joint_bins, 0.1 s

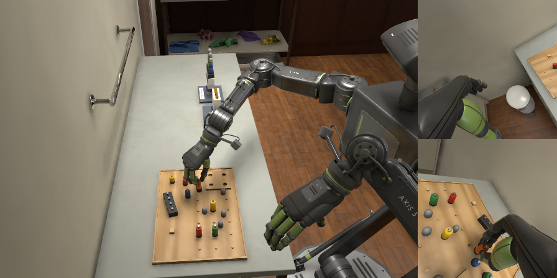R joints 85 54 -94 99 66 -50 32, 554 -224 86, 1 -1 -100, 93 36 0, 10, tips 15 32 124, 24 56 125, 6 57 125, -10 42 56, -22 41 51. L joints 100 54 -62 114 78 -101 55, 456 224 335, 0 0 -100, -100 0 0, 96, tips 15 12 123, 21 -106 124, 4 -106 125, -13 -107 122, -28 -104 102. Torso joints 340. Base. Camera 758 646 949, -21 -76 -61, -96 28 -1

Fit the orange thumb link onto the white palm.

133 140 128 134 134 125 124 0 128 128 128 128 128 128 128 128 128 128 128 128 128 128 128 128 128 128 128 128 128 128 255 128 128 128 128 128 128 128 128 128 128 128 128 128 128 128 128 128 128 128
